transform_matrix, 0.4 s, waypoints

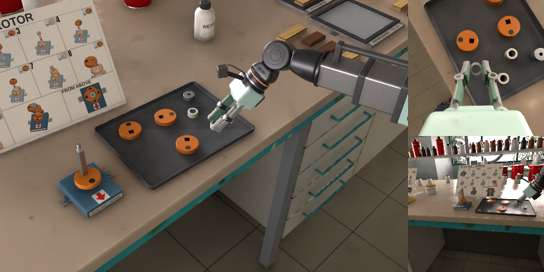R 326 -648 956, 55 -32 -77, -50 -86 0, 25. Base. Camera 994 -50 1746, -53 -50 -69, -72 70 4
matrix: 0.669 -0.502 0.548 0.326 -0.389 -0.865 -0.317 -0.648 0.633 -0.001 -0.774 0.956; gripper: 0.025
base: 0.000 0.000 0.000

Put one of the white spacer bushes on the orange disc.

matrix: 0.651 -0.535 0.538 0.472 -0.415 -0.845 -0.338 -0.681 0.635 -0.003 -0.772 1.028; gripper: 0.015
